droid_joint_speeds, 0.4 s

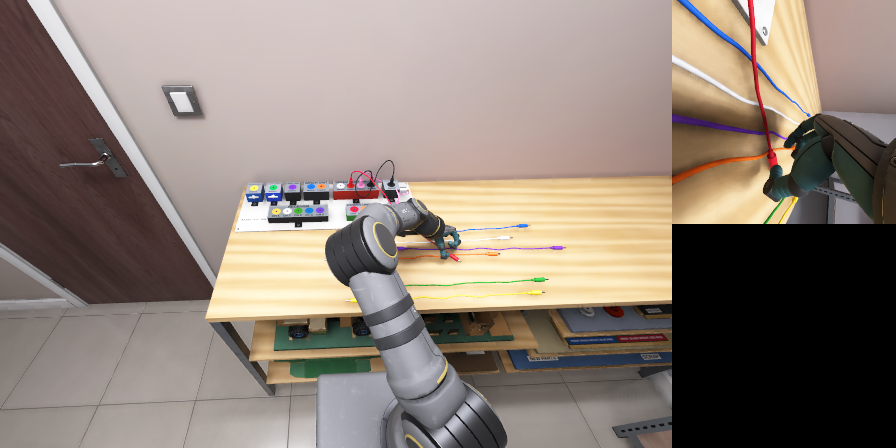R joints -35 56 -56 97 -12 38 43, 478 -199 17, -46 -40 -79, 66 -75 0, 17, tips 14 18 91, 14 59 92, 5 36 62. Torso joints 548. Base. Camera 20 156 645, 68 -3 -73, -4 -100 0

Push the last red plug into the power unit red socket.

[0.01, 0.03, 0.01, 0.04, 0.00, -0.07, 0.02, 0.89, 0.003, 0.011, 0.000, 0.004, -0.014, 0.000, 0.000, 0.000, 0.000, 0.000, 0.000, 0.000, 0.000]
